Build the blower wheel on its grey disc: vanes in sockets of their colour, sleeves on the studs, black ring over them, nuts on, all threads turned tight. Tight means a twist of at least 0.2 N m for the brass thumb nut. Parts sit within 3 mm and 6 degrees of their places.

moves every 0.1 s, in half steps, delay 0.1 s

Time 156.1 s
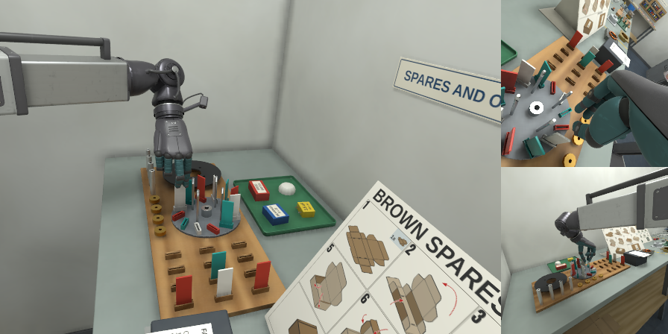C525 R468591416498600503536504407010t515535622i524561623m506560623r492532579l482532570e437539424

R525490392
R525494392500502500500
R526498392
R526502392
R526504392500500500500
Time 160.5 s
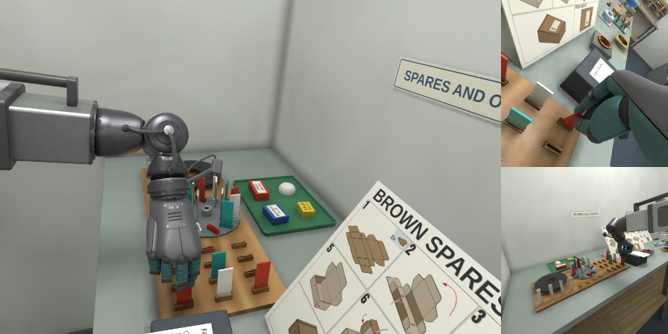C525 R481602354497600504535505407000t515541622i524555621m506554624r492530574l483531565e446547368

R502498501m500490496r500499496l501499496
R501484503500498500500r500499496l500499496
R499468508500496500500r500499496l500500497
R494464536500490500500r500499496
R488470568500484500500t501514494r500499496l500501498
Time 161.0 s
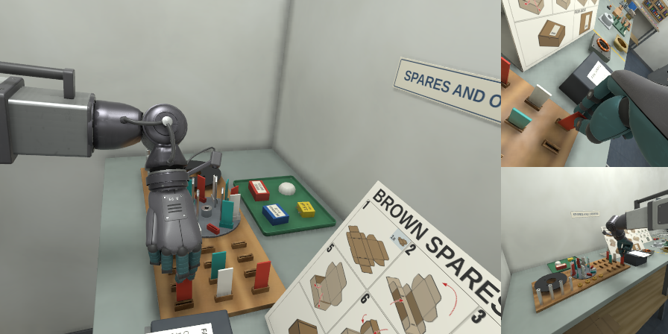C525 R481598355497600504537505407000t515541622i524555621m506554624r492529569l484530559e446544369

R480480593498478499500
R479486603498474499500i498494498r500500497
R479492608500472500500
R479494608500470500500
R480496606500470500500r500501497
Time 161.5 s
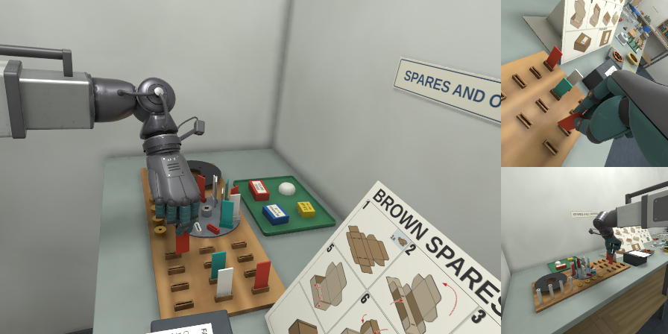C525 R475593380497600502556503417000t515541622i524555621m506554624r492528566l483531557e438540386

R478498605500472500500
R479500601502474501500
R482500596502476501500
R485500582500480500500
R486500568501484498500
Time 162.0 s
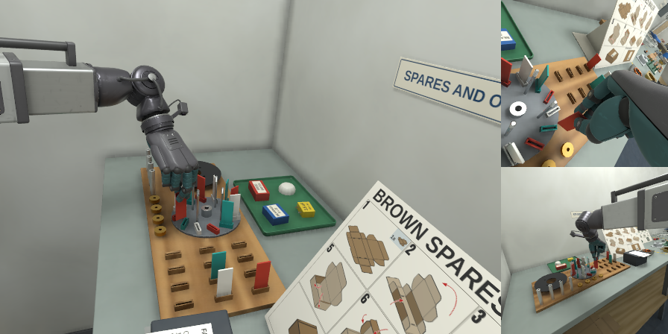C525 R470593404497600500573502432000t515541622i523555621m506554624r492529564l483531557e430540404

R491508544503488499500
R497516525502492501500
R501512509
hold
hold
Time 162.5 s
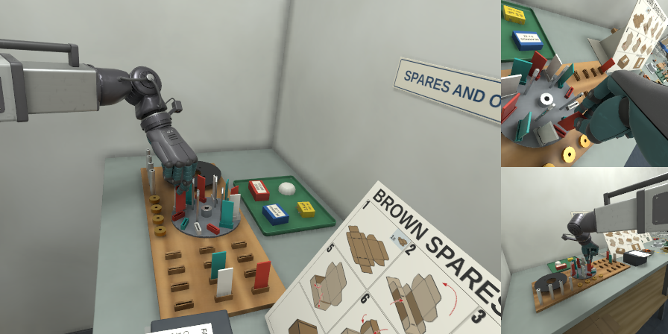C525 R468595415498600500579502439000t515541622i523555621m506554624r492529564l483531557e427542412

Rt500514494
hold
hold
R503500497
hold
hold
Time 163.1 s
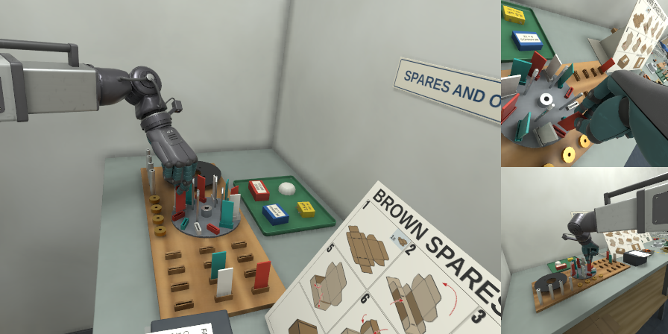C525 R468595415498600501579502439000t515541622i523555621m506554624r492529564l483531557e427542412

hold
R500502500500498500500
R497504503498494499500
R494506504494492498500
R493508506494490500500
R496510505496492500500
R499510502
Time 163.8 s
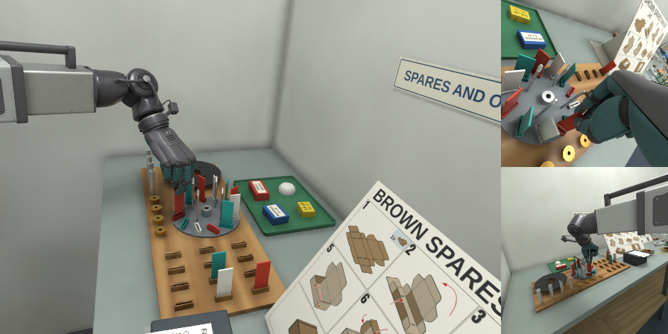C525 R467596416498600497582500443000t515541622i523555621m506554624r492529564l483531557e425543412

R502512501
R503512499
R503512499t499513494m499491495
R503512499
R503512499
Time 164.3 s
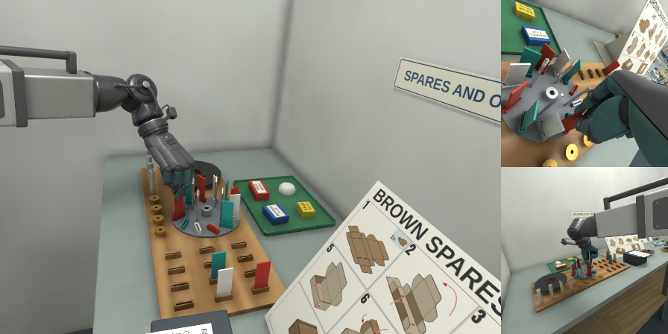C525 R466599416498600497583500445000t514541622i523555621m506554624r492529564l483531557e425545413

R503512499
R501508498
hold
hold
Rt500512495i499496498m499492496
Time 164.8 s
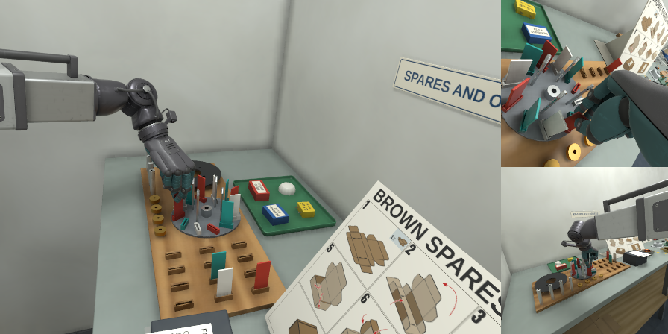C525 R466601416498600497583499445000t514541622i523555621m506554623r492529564l483531557e425547413

Rt500506498i500498499m500496498r500500499
Rt500499500i500500501m501500500r500500499
Rm500501500r499500500
Ri500501500r499500500
R502502501t500499500m499501500r500500499
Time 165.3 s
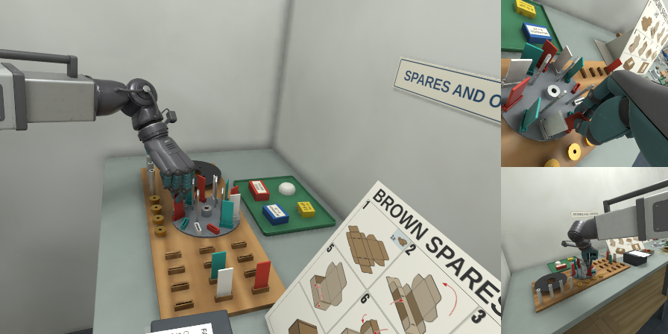C525 R466601416498600497583500445001t514539622i524556621m506555624r492529565l483531557e425547412

Rt500498500i500502501m500502500r500500499
Rt500496500i500504501m500504500
Rr500500502l500500502
Rm500504499r500500503
Rm500502499r499501509l500500508
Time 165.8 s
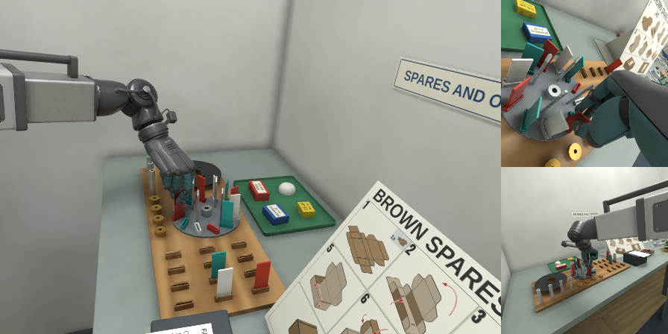C525 R466601416498600497583500445009t514535622i524560622m506559624r492529566l483531558e425547413

Rt501500500i500499500l500499508
Rl499501508
Rr500501503l500501505
Ri500501500r500501503l500502504
Ri500501500
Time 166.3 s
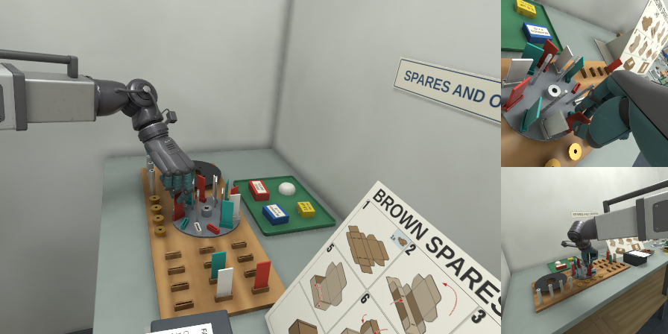C525 R466601416498600497583500445010t515535622i524559622m506561623r491530576l482531567e425547413

Rr500501502l500501502
Rl500500502
Rl500500502
R503492499
R501474498500502500500
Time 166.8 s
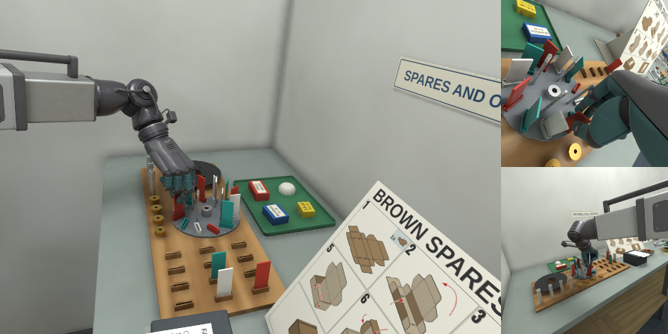C525 R466601416498600497583500445010t515535622i524560622m506561623r492531578l482532570e425547413

R507458488503508499500
R519450469505516498500
R533456444508522497500
R545472423510528497500
R552486413510530495500
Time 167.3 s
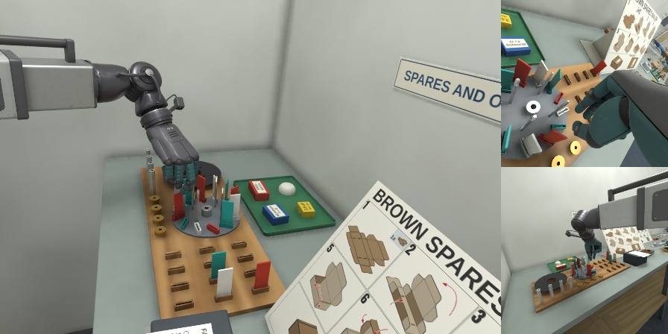C525 R470591410500600500577500436010t515535622i524560622m506561623r492531579l482532570e428539408

R555494410509532493500
R553498409507534492500
R553502409507534492500
R552506413507532492500
R548510418507528492500
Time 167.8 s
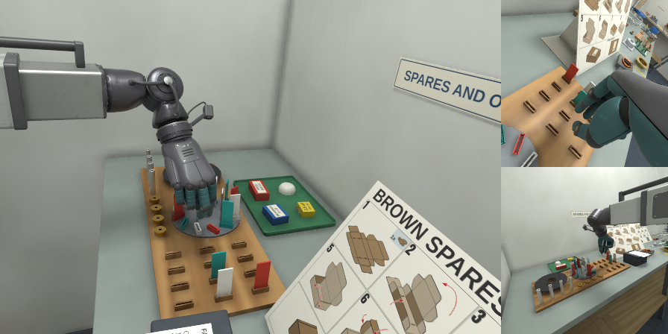C525 R485590385507599509553504416010t515535622i524560622m506561623r492531579l482532570e440537391

R541514430505524493500
R534520442503520493500
R524524460502514494500
R513526477501510496500
R506520491501506498500
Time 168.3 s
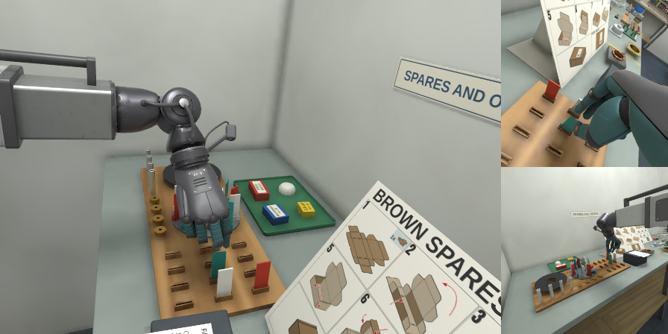C525 R493594371514598512538506408010t515535622i524560622m506561623r492531579l482532570e449541379

R503510499
hold
hold
hold
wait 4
R500514500
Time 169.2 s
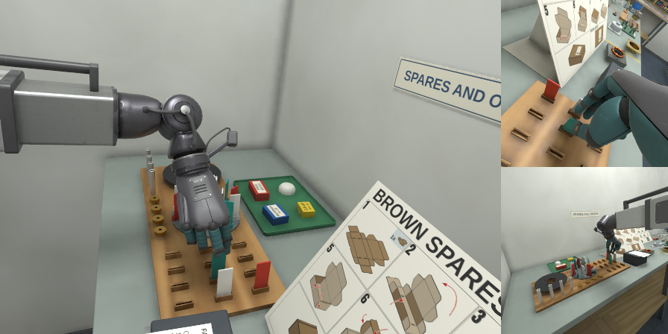C525 R494596370515598512536505407010t515535622i524560622m506561623r492531579l482532570e450543378

R499528502
R502530501
R502522501
R500512500
R500506500
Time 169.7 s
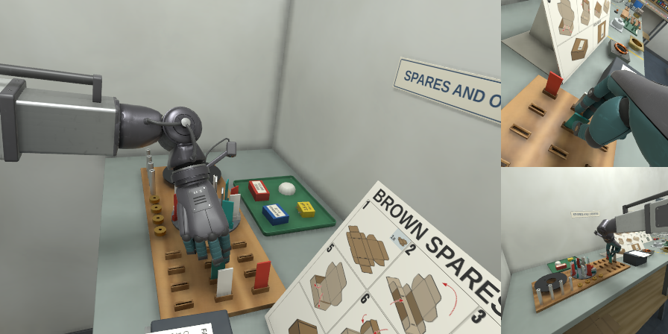C525 R494602370515598512536505407010t515535622i524560622m506561623r492531579l482532570e450548379

hold
Rt500504500m500497500
Rt500506500i500499500m500495500
hold
Rt500505500m500495500
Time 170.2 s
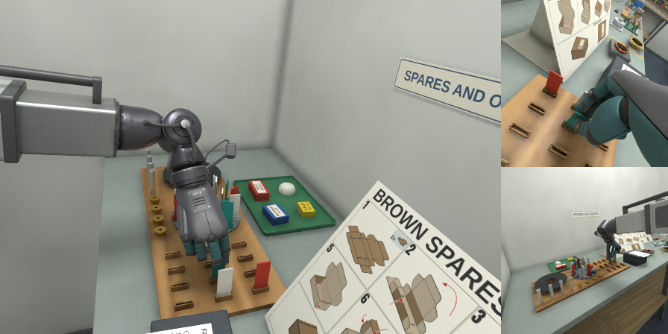C525 R493602370515598512536505407004t515539622i524560622m506557623r492531579l482532570e450548379

Rt500504500i500498500m500495500
Rt500500499i500496499m500500499
Ri500496499m500501499
Rt500500499i500496499
Ri500497499
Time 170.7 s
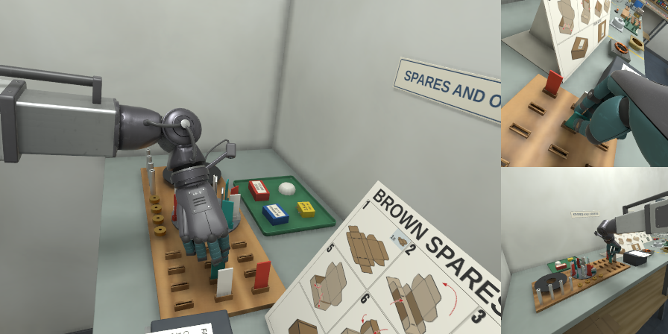C525 R493602370515598512536505407002t515540622i524556622m506556623r492531579l482532570e450548379

Ri500501500
Rt501506498i499499500m500497499r500500498l501500499
Rt501511496i499497499m500495498r500499496l501500497
Rt502514494i499494498m499493497l502499496
Rt501512495i499494498r500499496l502499496
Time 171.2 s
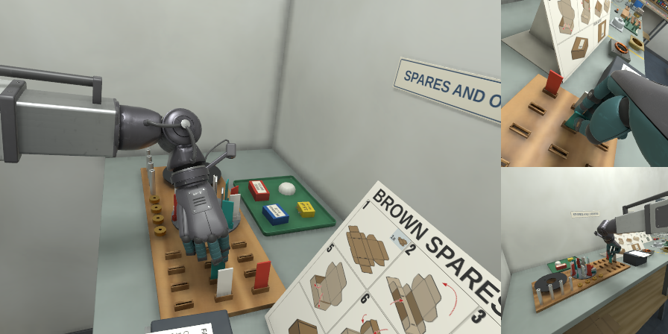C525 R493602370515598512536505407000t515541622i524556621m506556622r492531576l482532568e450548379

Rr500499496l502499496
Rm500494497r500499496l501499496
Rr500499496l501499496
Rr500499496l501500496
Rr500499496
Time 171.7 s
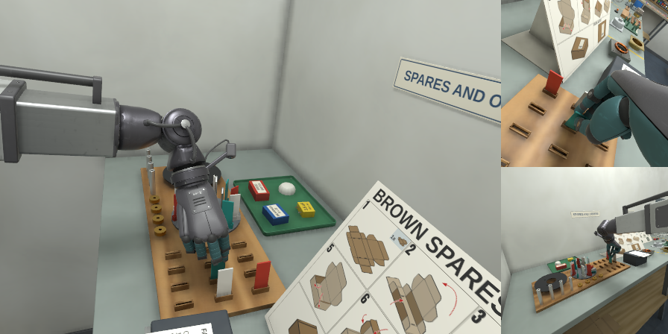C525 R493602370515598512536505407000t515542621i524555621m506555622r492529571l484530562e450548379

R502490501500498500500r500499496l500500498
R499472504500494500500r500499496l500500498
R492464516500484500500
R482468534498470499500r500500496l500501499
R477478547498462499500
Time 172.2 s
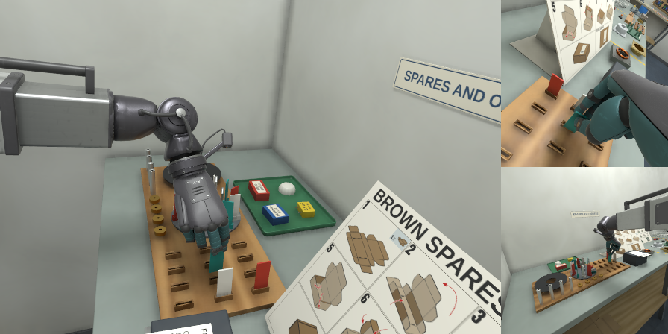C525 R492597372514598513543505410000t515542621i524555621m506555622r492528567l484530558e448545379

R476486551498460499500
R476492551500462500500
R476494549500462500500
R477496547500460500500
R477496547498460499500
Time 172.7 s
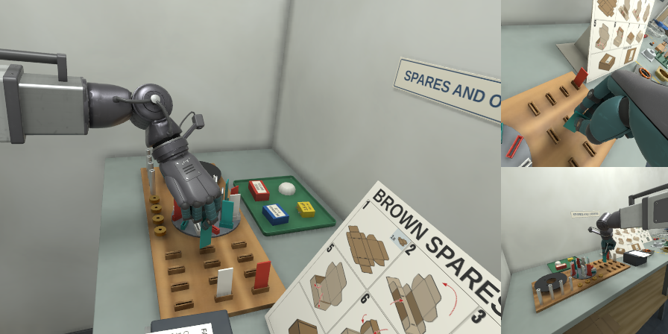C525 R485594385510598515572504431000t515542621i524555621m506555622r492528565l483531557e437542382

R477498547500460500500
R477498547501462498500
R476498549501462498500
R476500549500460500500
R476500551500460500500
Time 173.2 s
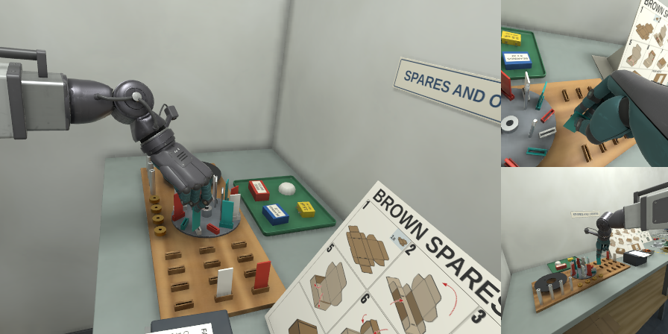C525 R479593398505598517592502460000t515542621i524555621m506555622r492528565l483531557e429541384

R475500552501462498500
R481504544501468498500
R489512528502478501500
R495514513502488501500
hold
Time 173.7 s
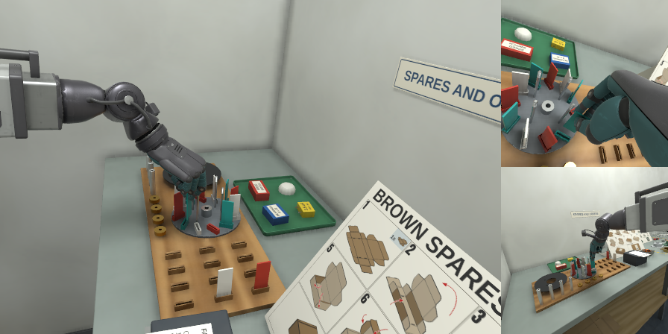C525 R473594408501598518599502486000t515542621i524555621m506555622r492528565l483531557e424542386

hold
hold
R500502500
R496504500502500501500
R494506500502498501500
R492506499504498501500
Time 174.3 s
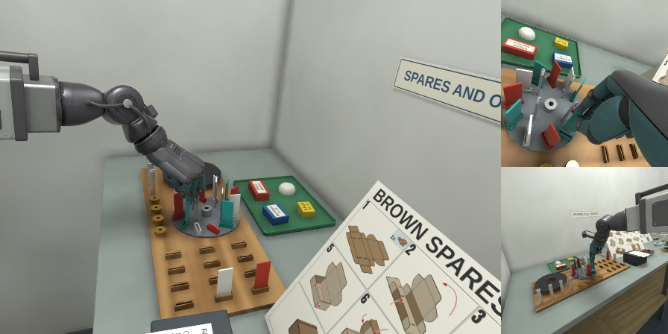C525 R473595409501598518599502488000t515542621i524555621m506555622r492528565l483531557e424543386

R494508500
R496510500
R500512500
R503512499
R503512499
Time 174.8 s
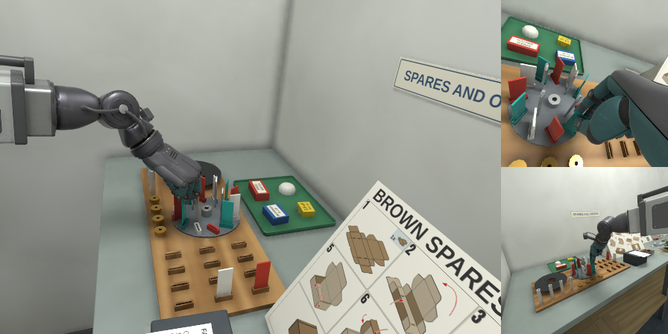C525 R471598409500598520599502489000t515542621i524555621m506555622r492528565l483531557e422545385

R502512501
R502512501
R503512499
R501512498
hold
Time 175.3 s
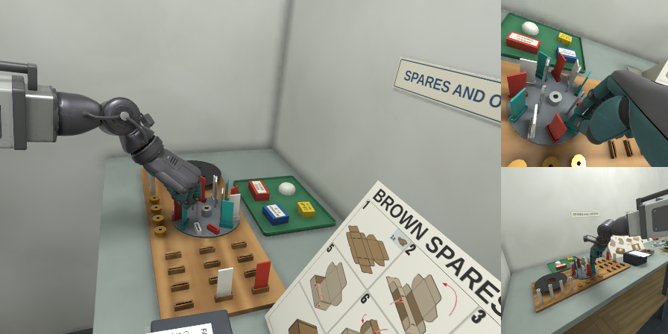C525 R471601409500598520599502489000t515542621i524555621m506555622r492528565l483531557e423547385

R500504500
R502500501
hold
hold
hold
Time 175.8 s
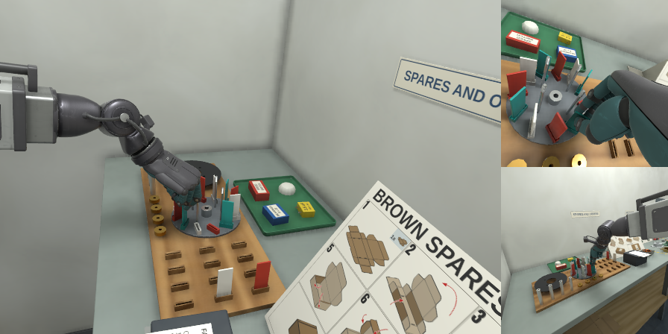C525 R471601409500598520599502489000t515542621i524555621m506555622r492528565l483531557e422548385

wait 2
Rt500505498i499497499m500497499
Rt500499500i500501500m500501500r500500499
Rr500500499
Rm500501500r499500500
Rt500499500i500501500m500501500r499500500
Ri500501500r500500499
Rr500500499
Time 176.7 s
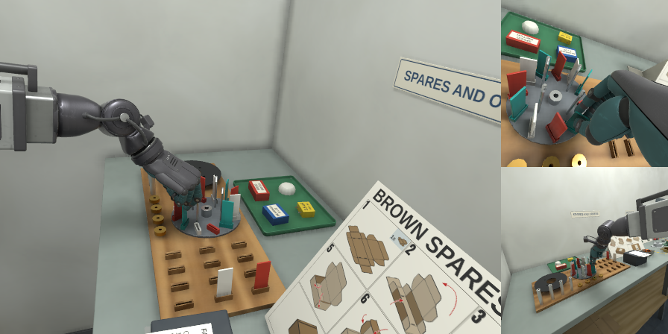C525 R471601409500598520599502489003t515539622i524557621m506557622r492528566l483531557e422548385

Rt500499500i500501500m500501500r500500501l500500501
Rt500497500i500503501m500502500r500502505l500500506
Rt500497500i500504501m500502500r500501505l500500505
Rt500497500l500501509
Rm500501500r499501503l500501505
R503492499r499501503
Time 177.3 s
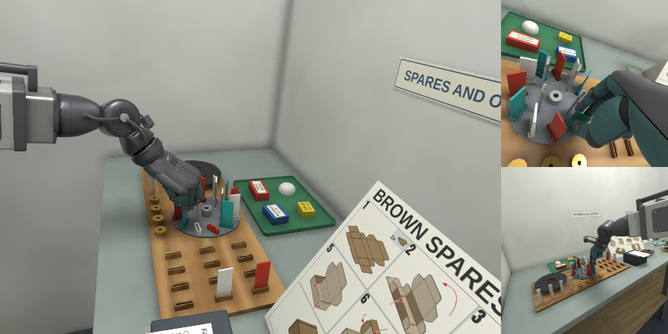C525 R471601409500598520599502489009t515536622i524561622m506559622r492529571l483531563e422548385

R502474501499504502500i500499500r500501503l500500502
R507460488497514501500r500501503l500501502
R519458469496524500500r500501503l500501502
R528468451495532502500l500501502
R533482444494536504500r500500502l500500504
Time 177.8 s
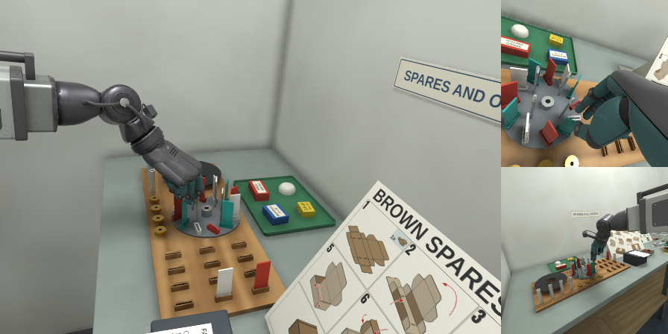C525 R472595407501598519598503482010t515535622i524561622m506560622r492531576l482532567e423542385

R534494440492538503500
R536500441492538503500l500500502
R535502443494536504500
R533502444494536504500
R533502444493536506500
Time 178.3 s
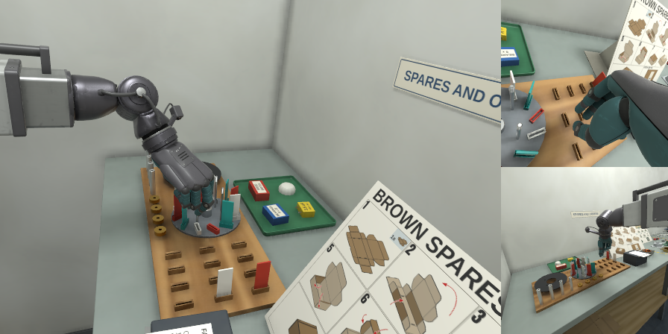C525 R480592393503599513588504452010t515535622i524561622m506560622r492531579l482532570e432539383

R533502444493538506500
R533504444494538504500
R533504444496536505500
R534504442495536507500
R536504441495536507500
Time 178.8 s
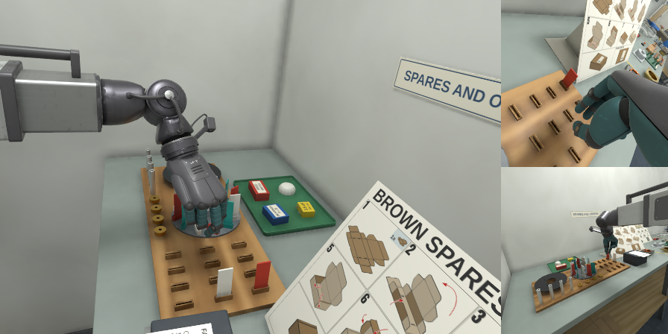C525 R489593376502600508564505424010t515535622i524561622m506560622r492531579l482532570e445539380

R535506443495534507500
R532510446498532506500
R527514455498526506500
R519518469499518504500
R510514485499510502500
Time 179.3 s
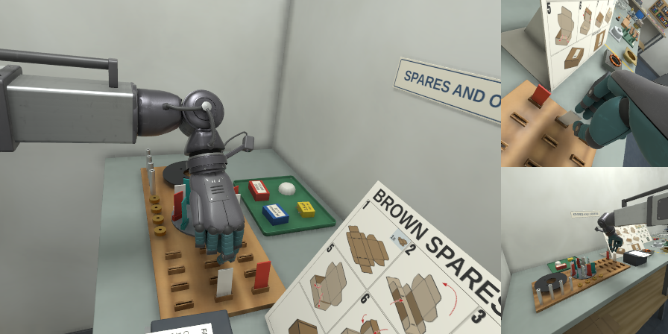C525 R497595362498600505539506408010t515535622i524561622m506560622r492531579l482532570e460541375

R504508495
hold
hold
hold
R500512500
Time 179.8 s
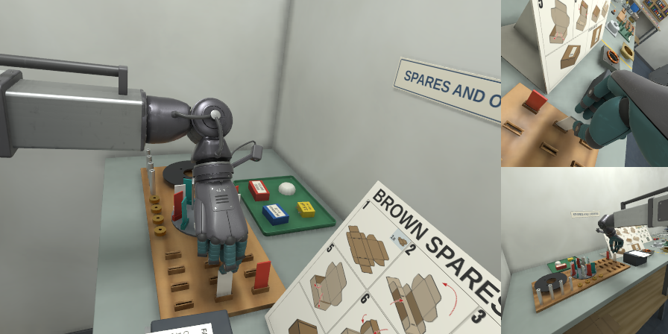C525 R498597360497600505535506406010t515535622i524561622m506560622r492531579l482532570e463542374

R500524500
R500528500498498499500
R502524501
R502514501
hold
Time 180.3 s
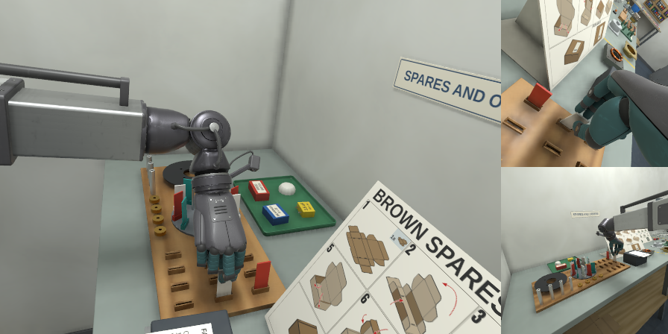C525 R498602360498600504536505407010t515535622i524561622m506560622r492531579l482532570e462547374

hold
Rt500503500m500498500
Rt500504500i500499500m500496500
Rt500504500
Rt500504500m500496500
Rt500504500i500499500m500496500
Rt500502500i500499500m500499500
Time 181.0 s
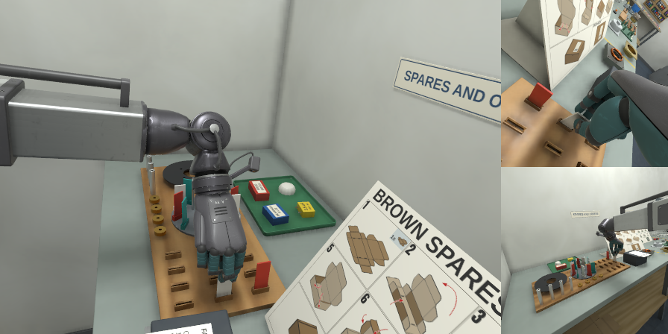C525 R498602360498600504536505407003t515539622i524560622m506556623r492531579l482532570e462547374

Rt500499500i500498500m500501500
Ri500496499
Ri500495499
Ri500496499
Ri500496499
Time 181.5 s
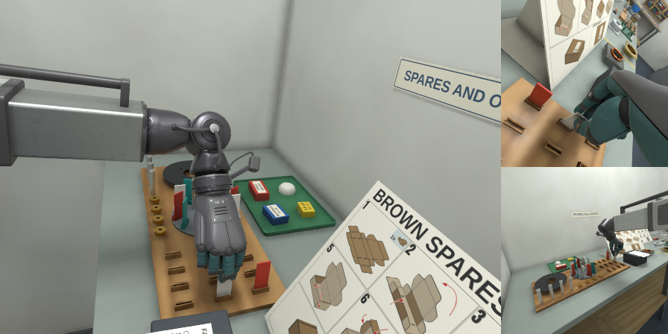C525 R498602360498600504536505407002t515539622i524556621m506556623r492531579l482532570e462547374

Rt501506498i499499500m500497499r500500499
Rt502511496i499498499m499495498r500499496l501500497
Rt502515494i498496499m499493497l501499496
Ri499494498r500499496l502499496
Rt501512495i499493498r500499496l502499496
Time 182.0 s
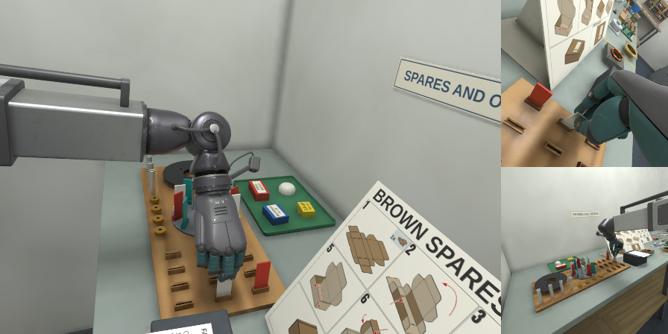C525 R498602360498600504535505407000t515541622i524555621m506555623r492531577l482532568e462547374

Rt501511495r500499496l501500496
Rr500499496l501499496
Rr500499496l501499496
R500492500500498500500i499495498r500499496l500500496
R499474502500494500500
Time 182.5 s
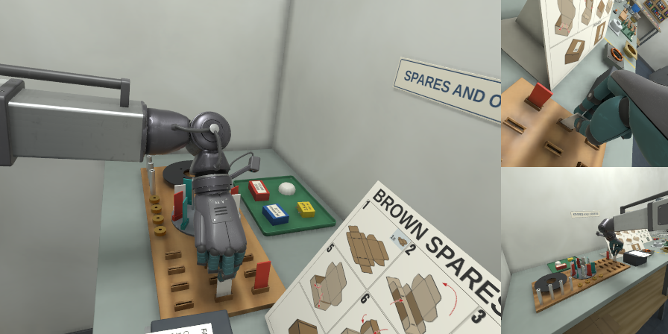C525 R498602360498600504536505407000t515540621i524554621m506554622r492529571l484530561e462547374

R497466512500484500500r500499496
R492472527500472500500r500500496l500501498
R488482536500464500500
R486486540498462499500
R486490540498462499500r500500497
